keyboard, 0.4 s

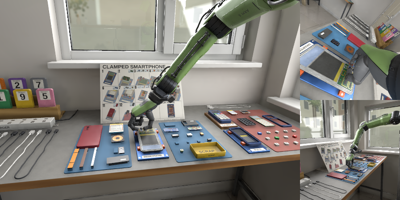R -30 353 641, 0 100 0, -99 0 -17, 6, tips 18 32 106, 18 63 108, 7 44 74, -10 41 66. Base. Camera 375, 1 32 95, 100 -2 0

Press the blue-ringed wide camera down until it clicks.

> d1 r39 x1
